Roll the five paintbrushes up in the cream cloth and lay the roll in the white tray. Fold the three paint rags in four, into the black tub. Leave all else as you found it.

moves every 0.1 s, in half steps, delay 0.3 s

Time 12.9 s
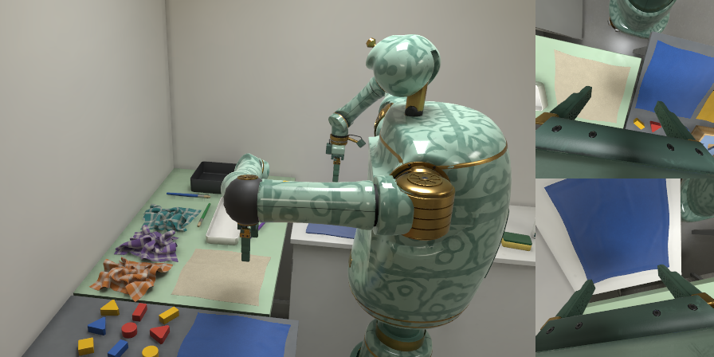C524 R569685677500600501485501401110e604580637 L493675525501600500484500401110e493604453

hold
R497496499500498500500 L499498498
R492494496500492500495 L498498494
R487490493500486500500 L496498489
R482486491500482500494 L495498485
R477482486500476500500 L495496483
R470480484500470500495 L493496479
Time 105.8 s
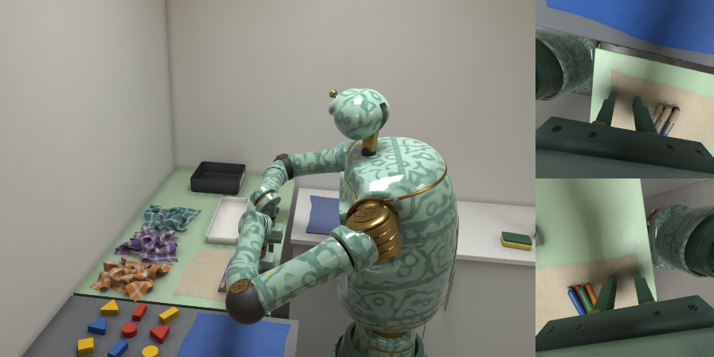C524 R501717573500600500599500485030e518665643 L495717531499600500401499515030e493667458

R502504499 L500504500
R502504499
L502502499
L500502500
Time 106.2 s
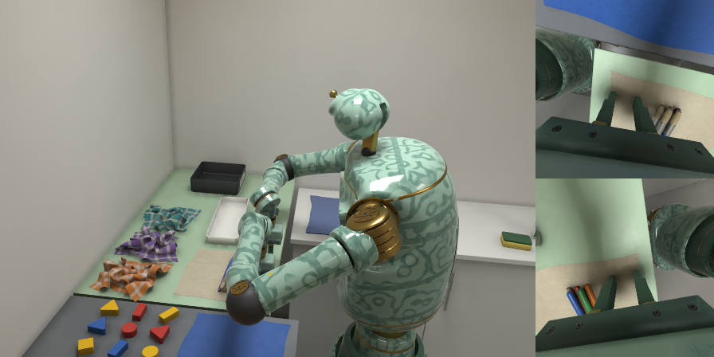C524 R501718573500600500599500485030e519665642 L495718531500600500401500515030e494667458

R500504500500500500493 L500504500500500500494
R498504501 L496504501
R494504502500500500494 L494502502500500500489
R492504500 L492502502
R492504500500500500494 L494502502500500500493
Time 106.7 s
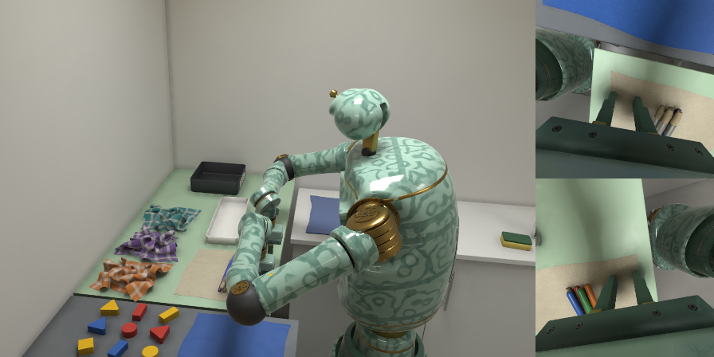C524 R501718573500600500599500486023e519665642 L495719531500600500401500515029e494667458

R494504502 L494502500
R494504502501500502496 L492502500500500500497
R494502502 L492502500
R494504502500502500495 L492502502501500502495
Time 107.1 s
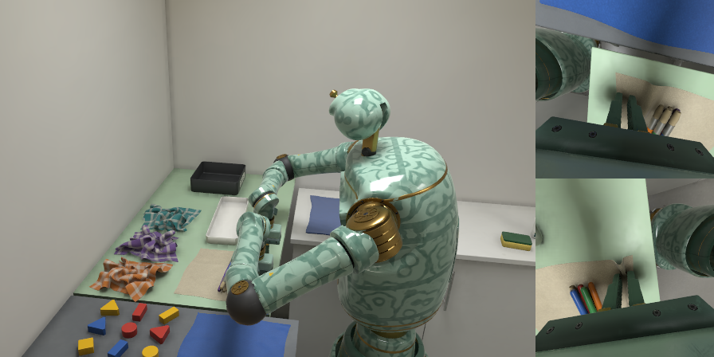C524 R500718573500600500599500486011e518665642 L494719531500600500401500515011e494667458

R492504502 L492502502
R494504502500500500500
hold
L498504501
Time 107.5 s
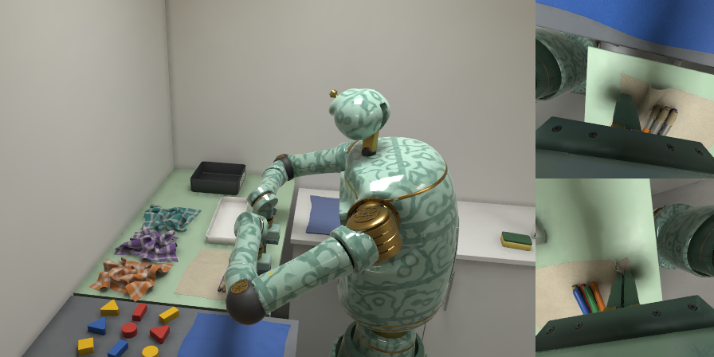C524 R499718573500600500599500485002e518665642 L493719531500600500401500515000e493667458

hold
L500502500
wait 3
L500502500500500500510
L502502499
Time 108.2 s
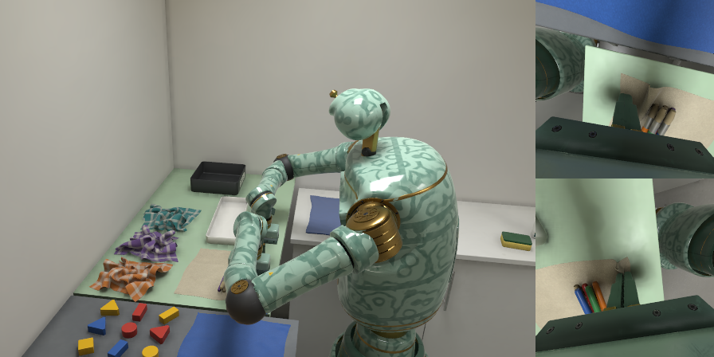C524 R498718573500600500599500485002e518665642 L492719531500600500401500515000e493667458

L504502499500500500517
L506504498
L506504498500500500509
L508504498
L508504498500500500509
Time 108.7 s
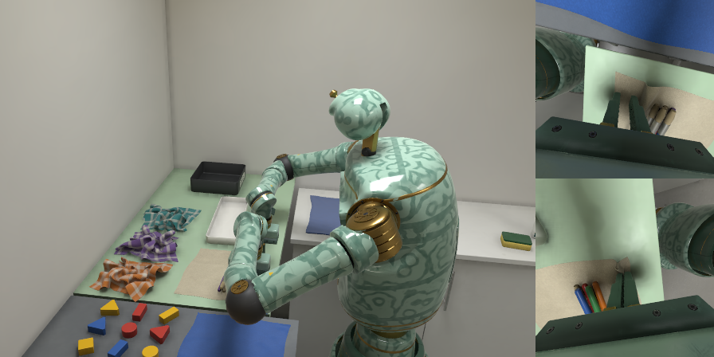C524 R498718573500600500599500485002e518665642 L492719531500600500401500515017e493667458

L506504500
L504504499
hold
L502504499
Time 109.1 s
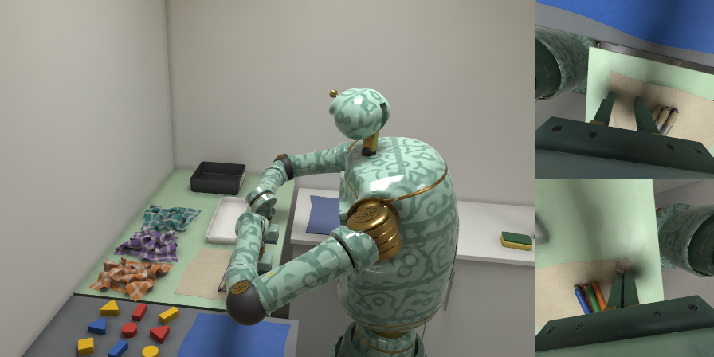C524 R498718573500600500599500485002e518665642 L494719531500600500401500515034e494667458

hold
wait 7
L502506499497500499500
hold
hold
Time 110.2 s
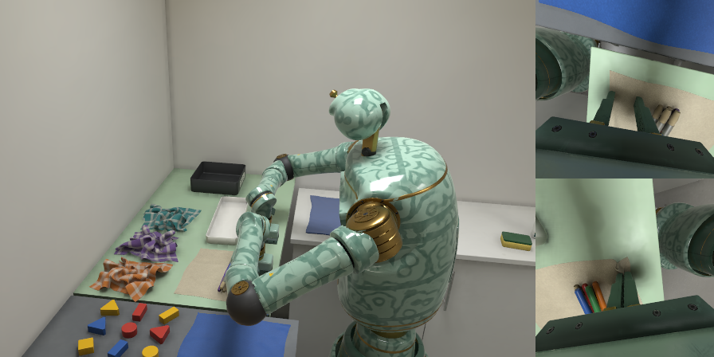C524 R498718573500600500599500485002e518665642 L494719531500600500401500515034e494667458

L500504500
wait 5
L502506499499500498500
hold
L502504499499500496500
hold
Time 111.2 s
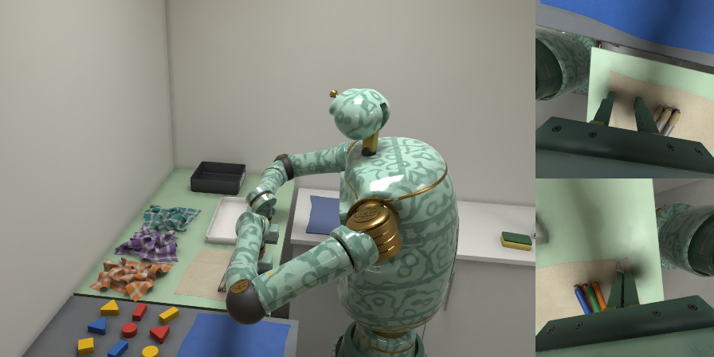C524 R498718573500600500599500485002e518665642 L494719531501600499401501515034e493667459

hold
L502506499
L500506500500500500492
hold
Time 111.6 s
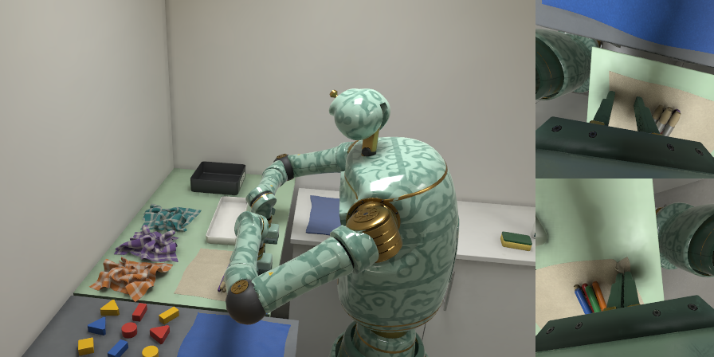C524 R498718573500600500599500485002e518665642 L494719531502600499401502514035e493667459

L500504500499502498490
L499504498499502498493
L497506499499500498490
hold
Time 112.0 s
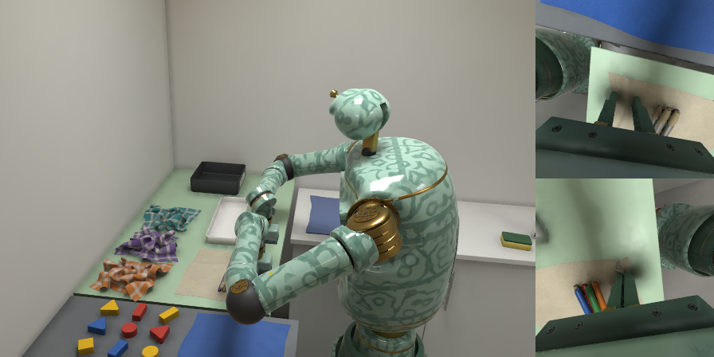C524 R498718573500600500599500485002e518665642 L494719531501600499401502514023e493667459

L500504500497500499495
L498504501
L498506501
L498506501500500500500
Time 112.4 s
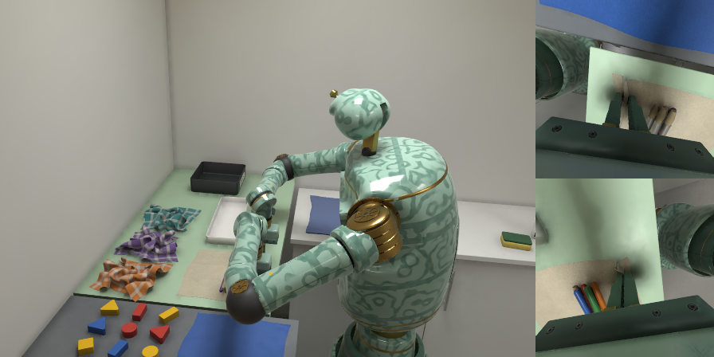C524 R498718573500600500599500485002e518665642 L493719531502600499401502515007e493667459

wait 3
L499504498
hold
L500506500
hold
hold
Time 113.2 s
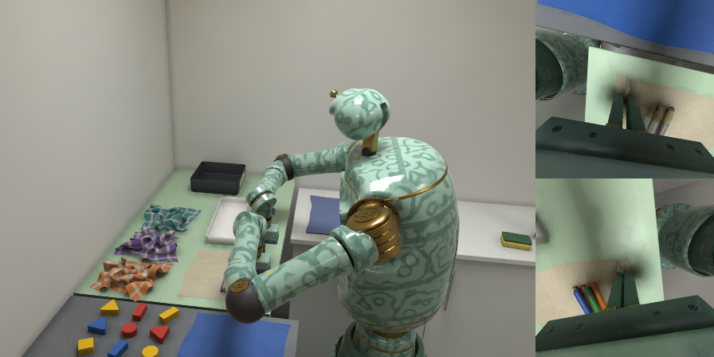C524 R498718573500600500599500485002e518665642 L493719531502600499401502515007e493667459

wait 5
R499498503 L498500501
R496494501 L498496501500500500500
R496488501 L498488501501500502500
R496480501 L498480501
R494476502 L494474500502500499500
R490474501501500497500 L488472502
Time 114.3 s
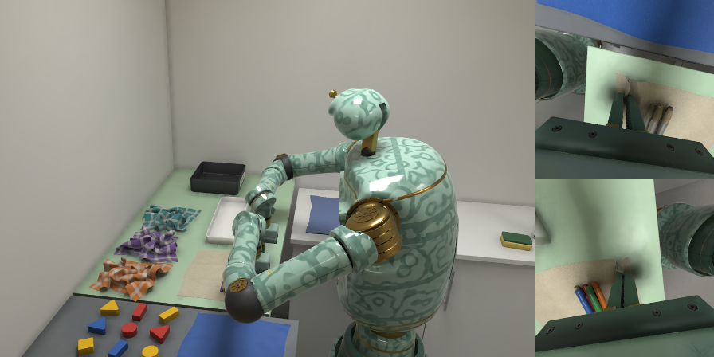C524 R498717573500600500599500485002e518664642 L493718531502600499401502515007e493666459

R484474501500500494500 L484472503501500496500
R482474502500500492500 L484474503500500492500
R480480504498500488500 L480478504498500488500
R478484505498500486500 L478482505498500486500
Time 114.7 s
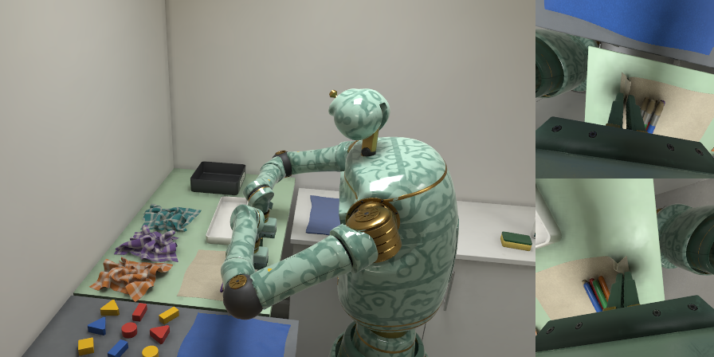C524 R496713574501600500599499485002e517662642 L491713532502600500401502515007e492664459

R480486504497500484500 L480488502498500486500
R484488503498500486500 L482490502498500488500
R488492502499500490500 L488492502499500490500
R492496500498500494500 L492494502498500492500
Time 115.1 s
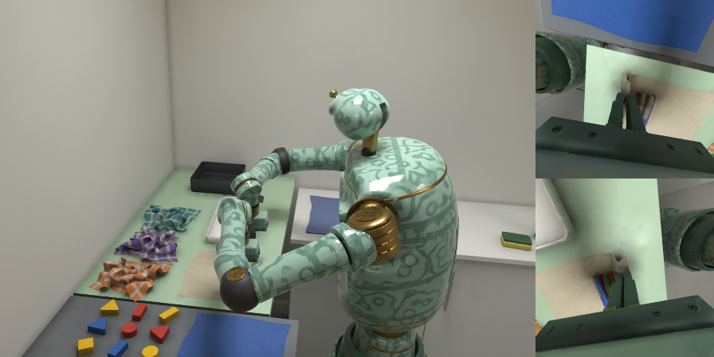C524 R491709575510599499598490486002e515659641 L486709532511599498402511515007e490661461

R496498499 L496496501
L498498501500500500495
hold
L502500499
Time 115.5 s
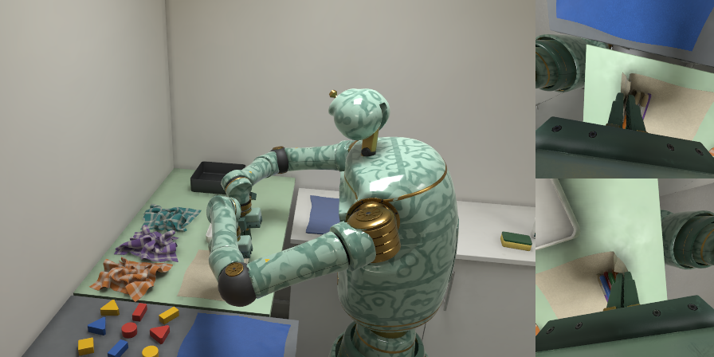C524 R489707575517599497597483486002e514657639 L484707533518598497403518515007e489659463

hold
hold
hold
R498498501501500496500 L498500501499500496500
R494498502500500492500 L494500500500500494500
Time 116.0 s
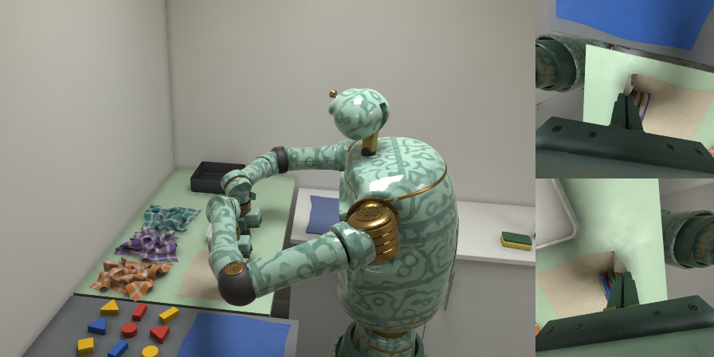C524 R489707575517599497597483486002e514657639 L484707533518598497403518515002e489659463

R490500503499500490500 L490498501500500492500
R486500502498500488500 L488498502498498488500
R482500503499502484500 L484498503497498484500
R478500505498502482500 L482500502497500482500
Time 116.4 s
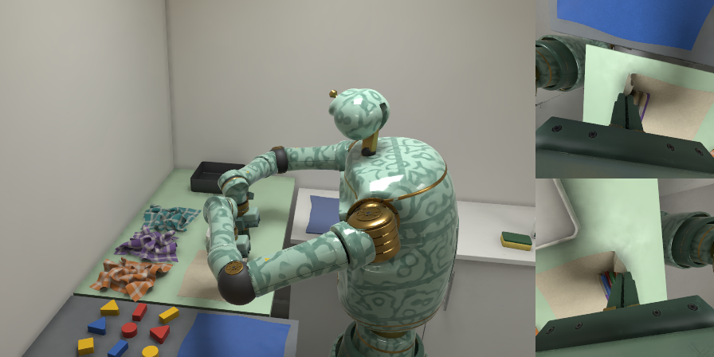C524 R488707575521598497597479486002e513657638 L483708533521598497403521515002e489659464

R478502503498500480500 L480502502497500482500
R480504502498500480500 L480504504498500480500
R480506502496500480500 L480506502498500480500
R480508502496500480500 L478508503498500480500
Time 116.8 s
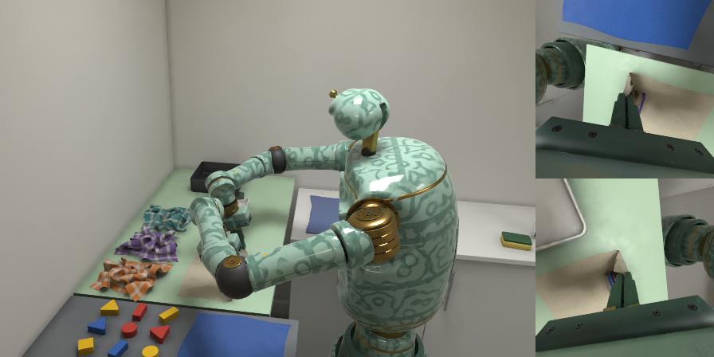C524 R484707576533594495593467485002e511655635 L479708533532595495407533514002e488657467

R480510504498500482500 L480508504497500482500
R480510504498500482500 L480508504497500482500
R482508503497500484500 L482508502497500484500
R486508502498500488500 L485508500498500488500
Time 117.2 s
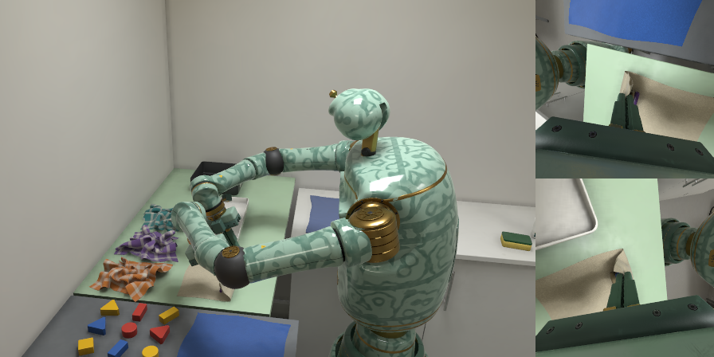C524 R479709576547588493587453487002e508654628 L475709534546588494413547513002e486656474

R490506501500500492500 L492506500500500492500
R494502500500500494500 L494504502498500494500
L496502501499500496500
hold
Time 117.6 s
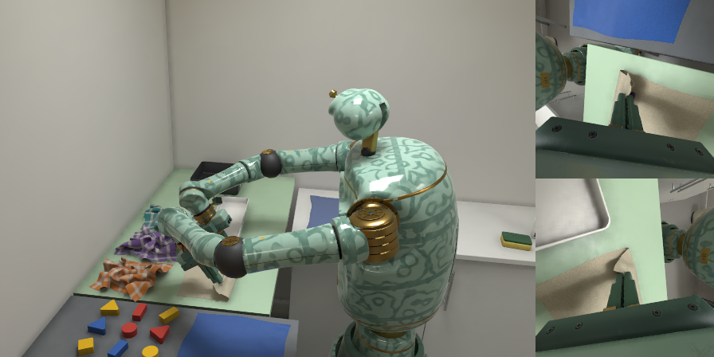C524 R476711577556582492581443487002e505653620 L471711535556583492418556512002e485654482

hold
hold
R500502500500500500510 L499500498500500500510
R496504501500500500508 L497502499500500500508
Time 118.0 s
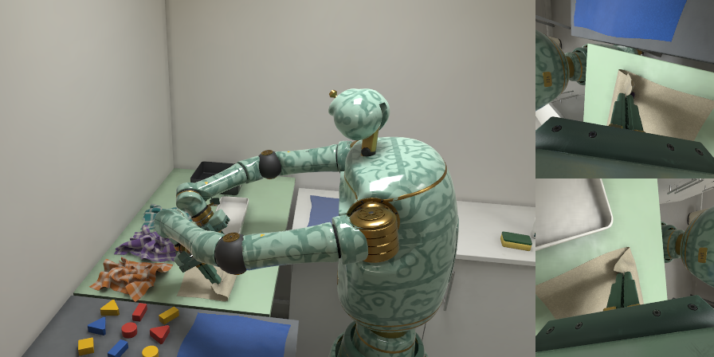C524 R475711577558581492580442487002e504652617 L470712535558581492420558512002e485654485

R494504502 L494502502
R494504500498498501507 L492504502500500500506
R492504500 L492504500
R492504500500500500508 L492504500499500503507
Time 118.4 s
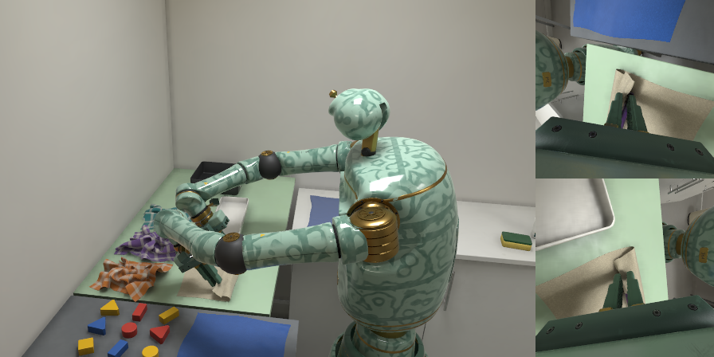C524 R474712577558581492580442487010e504653617 L470712535558581492420558512010e485654485

R490504501502500506500 L490502501500500506500
R488504502501500510500 L488502502501500510500
R490502501501500510500 L490502501501500510500
R494502502500500508500 L494502502502500508500
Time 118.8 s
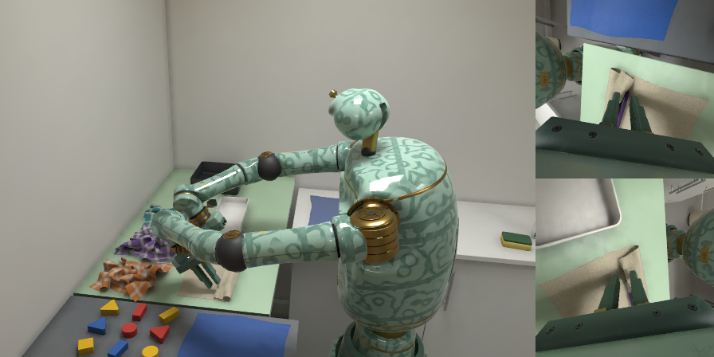C524 R472713577558581492580442488019e504653614 L468713535557582491419558512018e485654487

L498502501501500504500
R500500500
hold
hold
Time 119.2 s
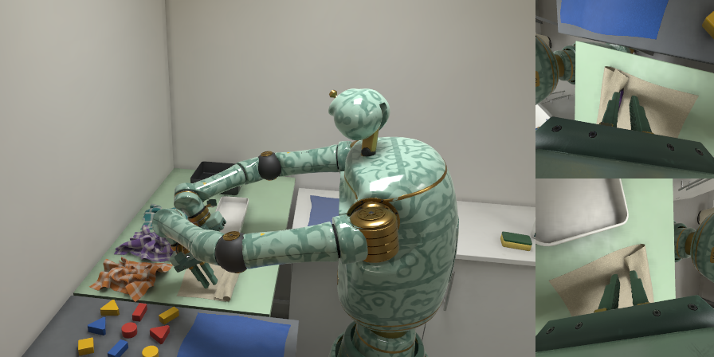C524 R470714578552585492584447488019e504653615 L466714535552585492416552512018e485654486

R498492501501500502500 L498492501501500502503
R492484502501500504503 L492486500501500504504
R489478504502502508500 L485478500500500508500
R484474503501500510500 L481472500501502510500
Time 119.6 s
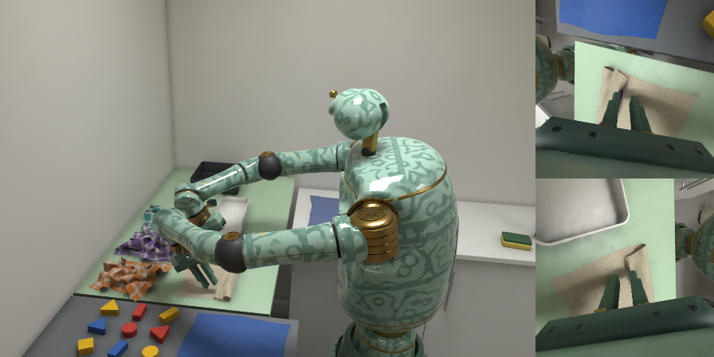C524 R470714578552585492584448488019e504653615 L466714535552585492416552512018e485654486

R480470504500496513500 L479470500504504511500
R479472507500490513500 L479474500504510513500
R483480505498482513500 L480482498506520511500
R487492504495472510503 L485492498509528508503
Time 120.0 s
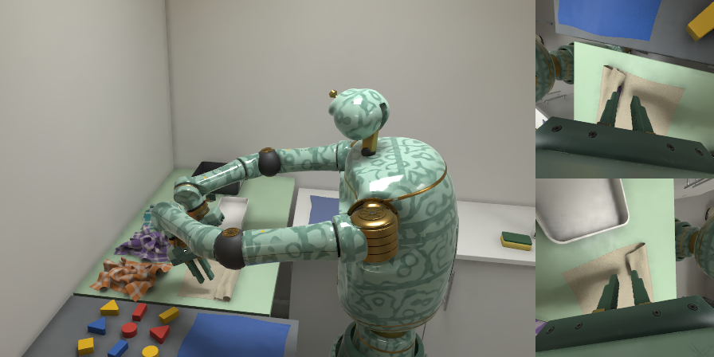C524 R467709578547588493587453488022e504650617 L462709535547588493413547514022e485651485

R487498504494466508500 L485496500509534508500
R487500504495464510500 L485500498509536508500
R489500504493466511500 L487500498508534506500
R489500504492466509500 L487500500508534506500
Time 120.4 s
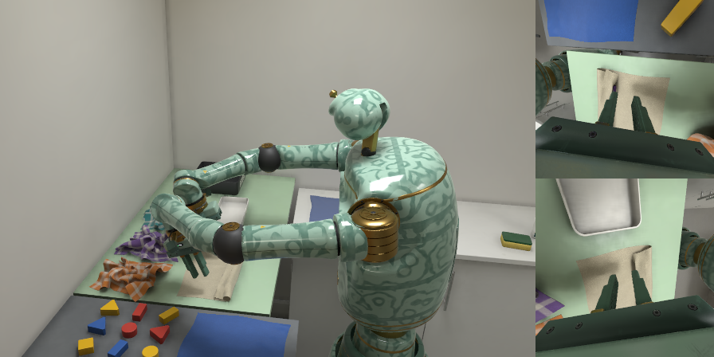C524 R463706579540592498592460506025e503646616 L458706535538592490414539533025e484647485

R487500504494466508500 L487500500509534508500
R486500502495466510500 L487500500509534508500
R488500502495466510500 L487500500509534508500
R489500504492466509500 L487500500508534506500
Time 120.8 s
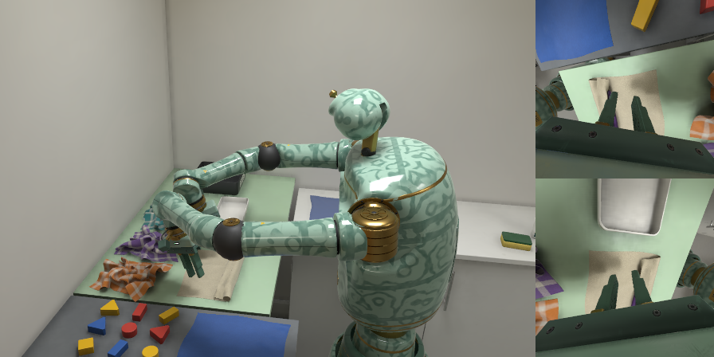C524 R461706580534594502590467528025e503645616 L455706535532594487422533553025e484645486

R489500504492468509500 L487500498508532506500
R486500502492466509503 L487500500509534508503
R486500502495466510500 L487498500511534507500
R488500502495466510500 L487498500511534507500
